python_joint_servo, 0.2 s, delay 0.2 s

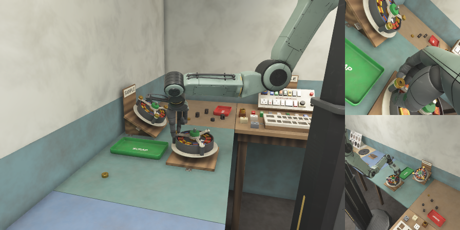R joints -84 18 74 -37 -98 99, 254 486 118, 0 1 -100, 95 -31 0, 34, tips 20 32 149, 33 86 151, 9 85 151, -14 48 80. Torso joints 834. Base. Camera -690 607 512, 94 -11 -32, -12 -99 0
arm.servo_j([-1.474, 0.317, 1.287, -0.641, -1.718, 1.730])
arm.gripper.move(0.034)
arm.move_thumb(0.020, 0.032, 0.149)
arm.move_index(0.033, 0.086, 0.151)
arm.move_middle(0.009, 0.085, 0.151)
arm.move_ring(-0.014, 0.048, 0.080)
torso.move(0.834)
base.move(0.000, 0.000, 0.000)

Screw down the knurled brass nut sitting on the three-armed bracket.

arm.servo_j([-1.441, 0.326, 1.271, -0.637, -1.700, 1.707])
arm.gripper.move(0.030)
arm.move_thumb(0.020, 0.032, 0.148)
arm.move_index(0.030, 0.079, 0.150)
arm.move_middle(0.008, 0.080, 0.149)
base.move(0.000, 0.000, 0.001)
